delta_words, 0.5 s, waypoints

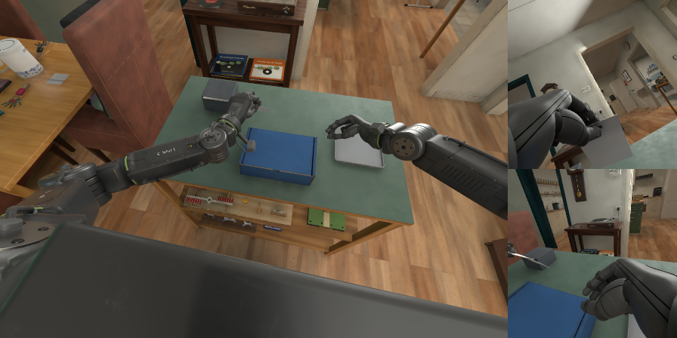R 226 476 391, -72 68 10, 14 0 99, 5, tips 13 30 104, 20 48 106, 5 49 105, -8 34 55, -18 33 50. L 7 442 468, 46 62 64, -11 75 -65, 0, tips 12 -37 104, 20 -45 105, 5 -47 105, -8 -35 47, -18 -35 42. Base. Camera 629, 0 87 50, 100 0 0

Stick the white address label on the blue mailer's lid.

R right 0 open 1t500500500i500500500m500500500r500500500l500500500 L right 74 near 82 tipnear 1t501490496i498507497m500505497r500499499l500500500 B500500500
